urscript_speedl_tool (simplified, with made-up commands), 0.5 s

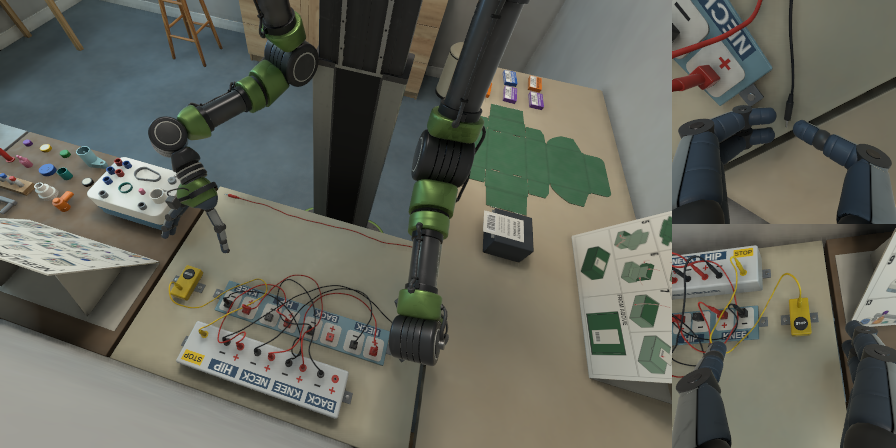R -294 668 355, -15 80 -58, -96 2 28, 126, tips 0 -75 145, 12 74 147, -12 73 147. L 227 771 147, 0 100 -1, 82 0 57, 17, tips 0 18 129, 12 -16 131, -12 -16 131. Base. Camera 810, 5 85 52, 100 -6 0

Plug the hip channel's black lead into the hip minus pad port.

right: speedl(in_tool([0.000, 0.000, 0.000, 0.00, 0.00, 0.00]), a=5)
right: rq_move(0)
right: set_thumb([0.000, 0.000, 0.000])
right: set_index([0.000, 0.000, 0.000])
right: set_middle([0.000, 0.000, 0.000])
left: speedl(in_tool([0.008, 0.003, 0.072, 0.00, 0.00, 0.03]), a=5)
left: rq_move(221)
left: set_thumb([0.000, 0.000, 0.000])
left: set_index([0.000, 0.000, 0.000])
left: set_middle([0.000, 0.000, 0.000])
set_base([0.000, 0.000, 0.000])
